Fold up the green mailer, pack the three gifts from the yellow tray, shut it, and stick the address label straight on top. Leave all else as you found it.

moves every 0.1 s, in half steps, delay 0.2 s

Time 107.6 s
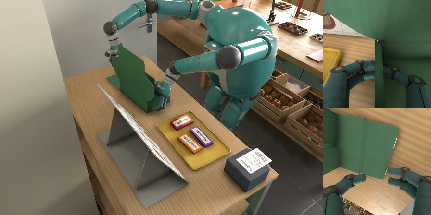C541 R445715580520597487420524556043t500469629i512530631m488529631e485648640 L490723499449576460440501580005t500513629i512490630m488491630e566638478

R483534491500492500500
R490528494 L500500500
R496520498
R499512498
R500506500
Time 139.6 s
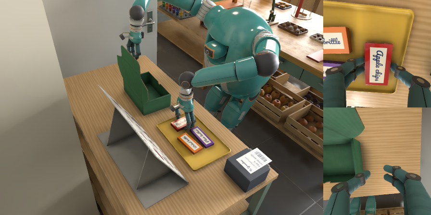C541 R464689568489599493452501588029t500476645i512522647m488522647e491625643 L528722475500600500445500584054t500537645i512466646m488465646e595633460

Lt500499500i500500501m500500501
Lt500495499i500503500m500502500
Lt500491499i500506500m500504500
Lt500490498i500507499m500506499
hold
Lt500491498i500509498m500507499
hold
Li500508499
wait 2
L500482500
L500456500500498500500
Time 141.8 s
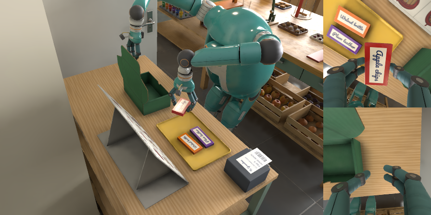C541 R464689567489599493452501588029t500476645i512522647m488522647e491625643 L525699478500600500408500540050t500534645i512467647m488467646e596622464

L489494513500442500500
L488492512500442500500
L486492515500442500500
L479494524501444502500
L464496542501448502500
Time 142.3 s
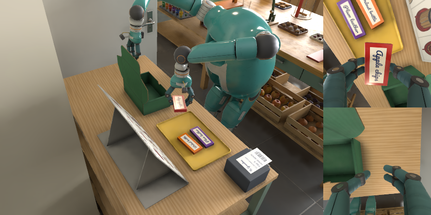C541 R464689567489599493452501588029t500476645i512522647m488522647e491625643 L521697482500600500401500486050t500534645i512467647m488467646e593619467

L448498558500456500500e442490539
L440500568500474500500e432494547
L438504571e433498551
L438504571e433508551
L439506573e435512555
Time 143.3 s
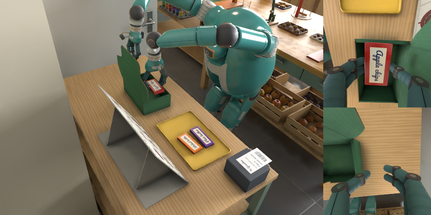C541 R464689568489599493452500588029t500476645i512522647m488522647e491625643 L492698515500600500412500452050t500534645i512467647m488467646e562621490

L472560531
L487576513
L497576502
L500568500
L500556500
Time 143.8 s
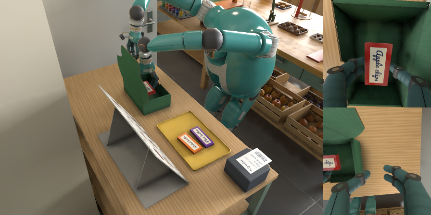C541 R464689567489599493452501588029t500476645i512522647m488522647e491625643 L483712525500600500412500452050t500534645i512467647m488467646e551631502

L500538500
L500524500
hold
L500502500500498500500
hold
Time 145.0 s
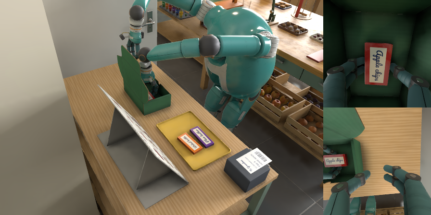C541 R464689567489599493452501588029t500476645i512522647m488522647e491625643 L483722525500600500413500451052t500536646i512466647m488466647e550638502

L505392497
L512398488i500497500e523440496
L529422467
L549448441
L567478424
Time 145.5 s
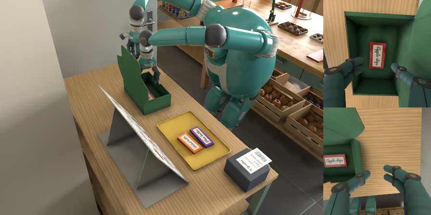C541 R464689568489599493452501588029t500476645i512522647m488522647e491625643 L485699523500600500413499451063t500541645i512461647m488461647e554626501

L571492419
L572500418
L571500419
L572500418
L572500418e576490448
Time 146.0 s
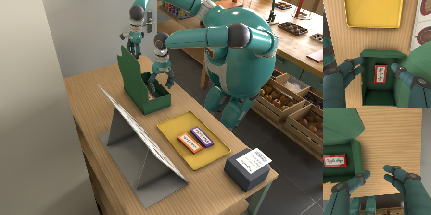C541 R464689567489599493452501588029t500476645i512522647m488522647e491625643 L503694503500600500413500451063t500541645i512460647m488460647e571617483

L572502418
L571504419
L573508420
L574512421
L573514420
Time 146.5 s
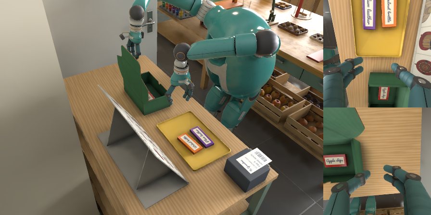C541 R464689568489599493452501588029t500476645i512522647m488522647e491625643 L523695481499600500413500451063t500541645i512460647m488460647e592616468

L572514421e576512476
L571520423e572514481
L567528428e563518484
L544546453
L518550480
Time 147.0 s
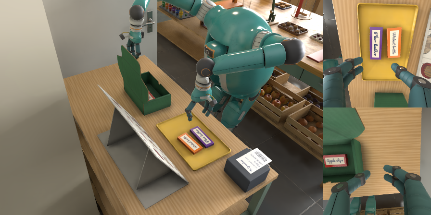C541 R464689567489599493452501588029t500476645i512522647m488522647e491625643 L543699460499600500413500451063t500541645i512460647m488460647e614620460

L504536495
hold
L498500501
hold
L500502500t500496500i500504500m500504500
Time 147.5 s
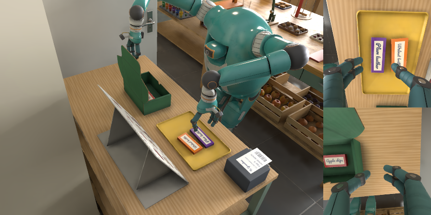C541 R464689568489599493452501588029t500476645i512522647m488522647e491625643 L547708455500600500413500451063t500541645i512460647m488460647e618624458

L501516497i500503500m500503500
L500532496500498500500t500485498i500511499m500511499
L501544495t500496500i500503500m500503500
L500546496500498500500t500487497i500511498m500511498
L501542497500498500500t500505501i500498501m500498501
L500534500
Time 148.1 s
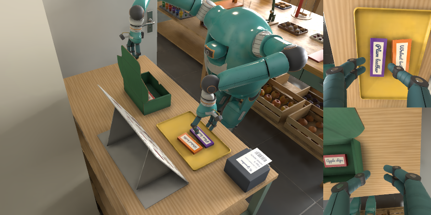C541 R464689567489599493452501588029t500476645i512522647m488522647e491625643 L547714455500600500413500450047t500531645i512467646m488467646e616626458

L500526500i500495501
L500518500m500497500
L500510500
hold
Li500499500
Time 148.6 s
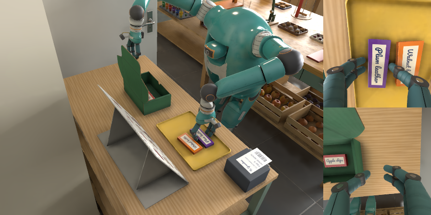C541 R464689567489599493452501588029t500476645i512522647m488522647e491625643 L547722454500600500414500449052t500535646i512466647m488466647e614629457

hold
Lt500496500i500504500m500503500
L500502500t500495500m500504501
L500498500t500495500
Lt500495500i500505500m500504500
Lt500495500i500505500m500505500
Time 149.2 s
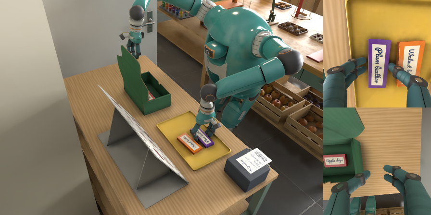C541 R464689568489599493452501588029t500476645i512522647m488522647e491625643 L547722454500600500414500450048t500533646i512468646m488467646e614629457

Lt500494500m500505500
Lt500500499i500499500m500505500
Lt500496499i500502500m500502500
L500502500t500493498i500505499m500504499
Lt500489497i500507498m500506498
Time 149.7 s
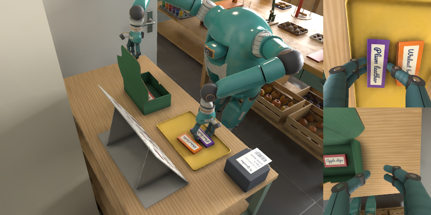C541 R464689568489599493452501588029t500476645i512522647m488522647e491625643 L547722454500600500414500449043t500530646i512470647m488471647e614629457

hold
Li500507499m500507499
Lt500491498m500507499
L500496500
L500478500e504488502
L500454500e510480506
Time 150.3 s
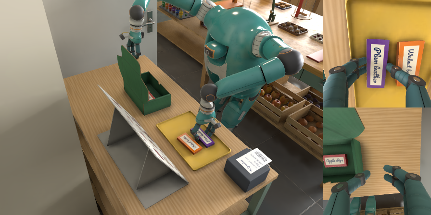C541 R464689568489599493452501588029t500476645i512522647m488522647e491625643 L547722454500600500414500449040t500528645i512471647m488471647e614629457

L498430504
L492416510
L475424529
L455438550
L437458567e440472521
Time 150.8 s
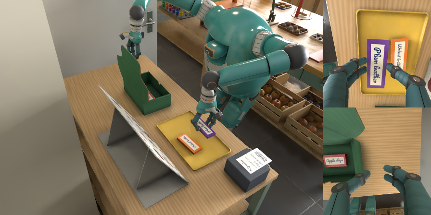C541 R464689567489599493452501588029t500476645i512522647m488522647e491625643 L546706456500600500414500449040t500528645i512471647m488471647e617624458

L431476576500502500500
L428484579
L427486580
L428492579
L429496577500502500500e420490542
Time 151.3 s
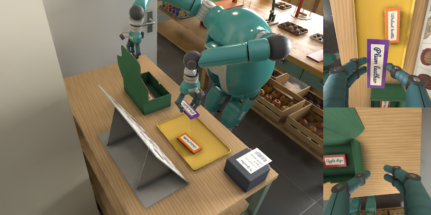C541 R464689567489599493452501588029t500476645i512522647m488522647e491625643 L528697475500600500413500450040t500528645i512471647m488471647e602618464

L431498576
L433500576
L437504574
L436504572
L434504573
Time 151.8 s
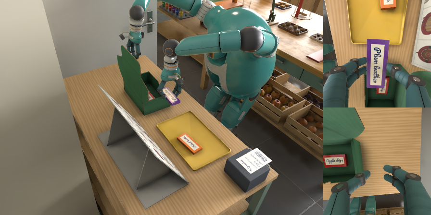C541 R464689568489599493452501588029t500476645i512522647m488522647e491625643 L510697496500600499413500451040t500528645i512471647m488471647e580617475

L437506574
L437506574
L436508572
L442520567
L454536555
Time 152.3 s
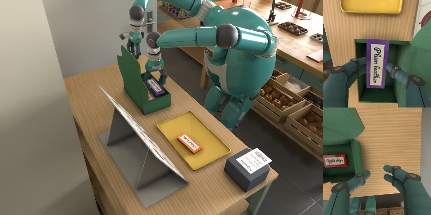C541 R464689567489599493452500588029t500476645i512522647m488522647e491625643 L492698515501600500413500451040t500528645i512471647m488471647e562621490

L473556532e469536534
L490570511e482532513
L497570499
L499558498
L499536498
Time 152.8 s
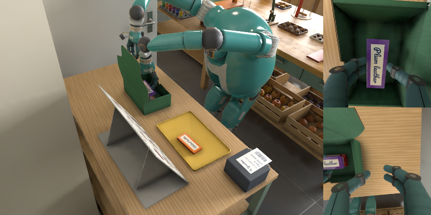C541 R464689567489599493452501588029t500476645i512522647m488522647e491625643 L483712525500600500413500451040t500528645i512471647m488471647e551631502

L500524500
L501512502
hold
hold
hold
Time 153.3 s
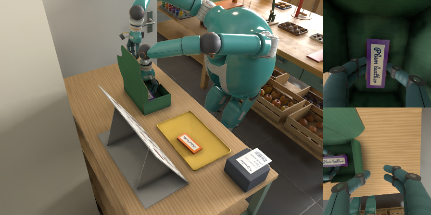C541 R464689568489599493452501588029t500476645i512522647m488522647e491625643 L483719525500600500413500451040t500528645i512471647m488471647e550636502

L500502500t500494499i500506499m500506499
L500498500t500498500i500502500m500502500
Lt500501500i500499500m500499500
L498492501t500502500i500498500m500498500
L500456500t500503500i500496500m500496500
L502416499t500504500i500495500m500495500
L508398490t500512500i500488500m500488500
L516406479t500512500
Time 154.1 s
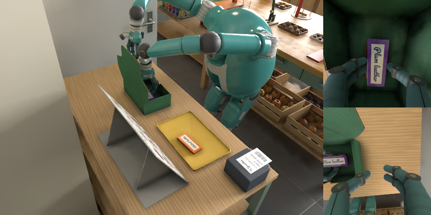C541 R464689567489599493452501588029t500476645i512522647m488522647e491625643 L483715525500600500413500451045t500531646i512469647m488469647e550634502

L530434452
L544466425
L551488410
L553496409e559480438
L554500410
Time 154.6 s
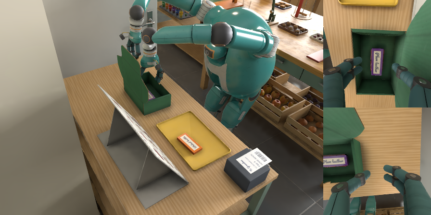C541 R464689568489599493452501588029t500476645i512522647m488522647e491625643 L489695515500600499413500451068t500543646i512458647m488458647e560622493

L553500413
L554504410
L553500409
L553502409500498500500
L554506410500496500500
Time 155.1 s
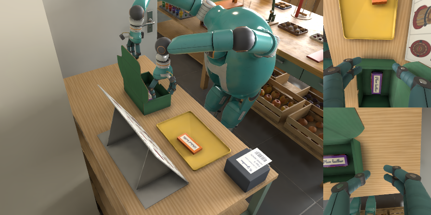C541 R464689568489599493452501588029t500476645i512522647m488522647e491625643 L504694491500600500413500451069t500544646i512457647m488457647e576619477

L555508412499494498500
L555508412499492498500e551502472
L555510412500490500500
L553510413500490500500
R500500500 L553520413500490500500
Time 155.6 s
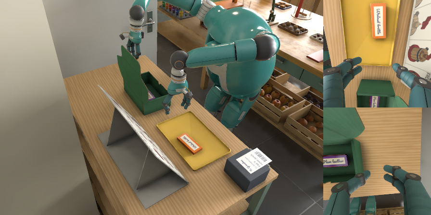C541 R464689567489599493452501588029t500476645i512522647m488522647e491625643 L519696466500600500415500447069t500544646i512457647m488457647e592620466

L548530421500490500500
L531544450
L513550479
L501534495
hold
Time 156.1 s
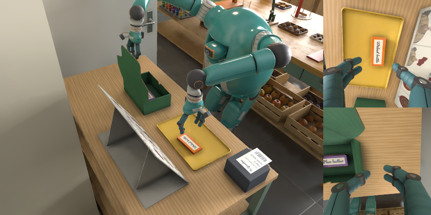C541 R464689567489599493452501588029t500476645i512522647m488522647e491625643 L532703446500600500420500441069t500544646i512457647m488457647e603625460

hold
hold
L501516497
L501534495
L501544495
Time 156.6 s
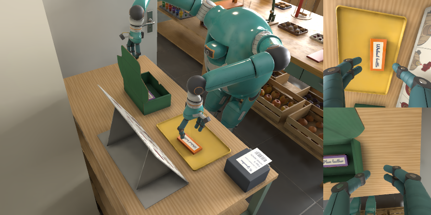C541 R464689568489599493452501588029t500476645i512522647m488522647e491625643 L532707445500600500420499441069t500544646i512457647m488457647e603627460

L501546495
L501542497
L499534498e487508501
L498526501
L498518501
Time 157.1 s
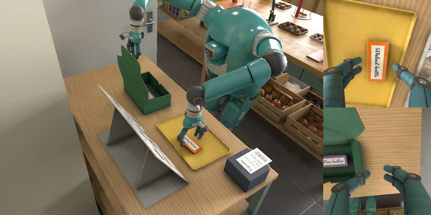C541 R464689567489599493452501588029t500476645i512522647m488522647e491625643 L532719444500600500420500441069t500544646i512457647m488457647e601632459

L500510500
hold
hold
hold
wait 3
L502502499m500501500
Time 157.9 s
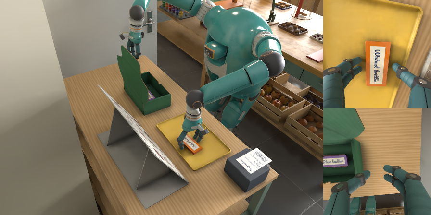C541 R464689568489599493452501588029t500476645i512522647m488522647e491625643 L532722444500600500420500440069t500544646i512457647m488457647e599633459

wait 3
Lt500495500i500505500m500505500
hold
Lm500505500
Lt500495500i500505500m500505500
L497500499t500495500i500505500m500505500
Lt500495500i500505500m500505500
Lt500495500i500505500m500505500
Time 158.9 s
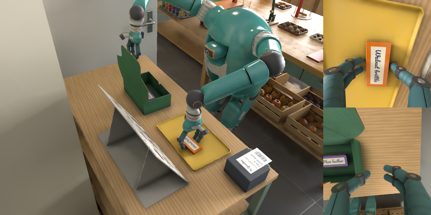C541 R464689568489599493452501588029t500476645i512522647m488522647e491625643 L533722444500600500420500440060t500539646i512461647m488461647e599633459

L500500500t500495500i500505500m500505500
Lt500495500i500505500m500505500
Lt500498500i500505500m500505500
Lt500498500i500501500m500501500
Lt500494498i500504499m500503499
